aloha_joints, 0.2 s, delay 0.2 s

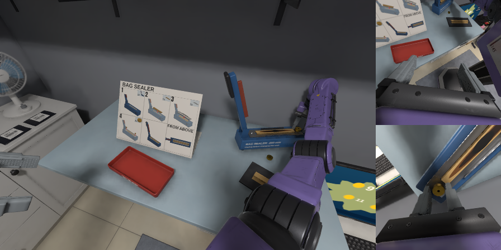R joints -16 72 -107 40 -16 134 137, 139 -850 939, 0 0 -100, 98 17 0, 33. L joints 116 48 82 98 129 83 -81, 449 47 1167, -22 -75 -62, -97 26 3, 94. Torso joints 723. Base. Camera 110 -60 1452, 54 -53 -65, -71 -71 0
[2.025, 0.836, 1.438, 1.718, 2.246, 1.448, -1.422, 1.00, -0.285, 1.250, -1.863, 0.701, -0.285, 2.346, 2.386, 0.35, 0.723, 0.000, 0.000, 0.000]

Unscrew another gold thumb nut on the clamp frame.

[2.025, 0.836, 1.438, 1.718, 2.246, 1.448, -1.422, 1.00, -0.242, 1.246, -1.869, 0.701, -0.333, 2.359, 2.571, 0.35, 0.723, 0.000, 0.000, 0.000]
